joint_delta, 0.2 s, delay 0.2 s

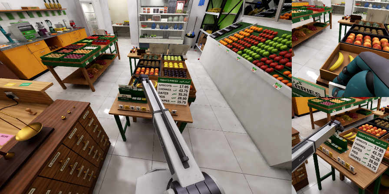R joints -15 90 304 16 -44 25, 932 314 198, 6 55 -83, 99 -11 1, 1, tips 15 39 122, 24 55 121, 6 55 123, -8 28 66, -17 30 58. Torso joints 653. Base. Camera 38 173 838, 73 1 -68, 2 -100 0

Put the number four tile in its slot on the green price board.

R501491496503515499499t501508498i499497499m499497499r500500499l500500501 B500500500
